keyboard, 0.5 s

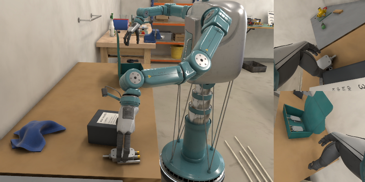R -23 302 1544, 0 100 0, -72 0 -69, 83, tips 15 -2 124, 22 96 125, 4 96 125. L -41 445 565, -13 99 -5, -11 4 99, 75, tips 14 -2 124, 22 -92 126, 4 -92 125. Base. Camera 1331, 1 40 92, 100 -2 0

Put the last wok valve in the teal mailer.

L> f13 x3 thumb 1 -2 1 index 0 5 0 middle 0 5 0
